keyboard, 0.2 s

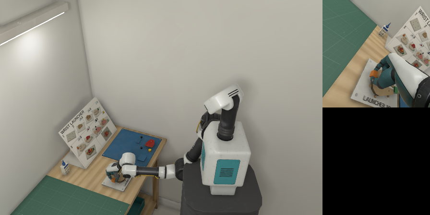R -276 1403 1177, -1 100 1, -92 -1 40, 9, tips 15 29 124, 16 61 125, 7 45 63, -10 43 56, -22 41 51. Base. Camera 1450, 0 59 80, 100 -1 0

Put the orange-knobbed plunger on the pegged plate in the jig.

> f2 x9
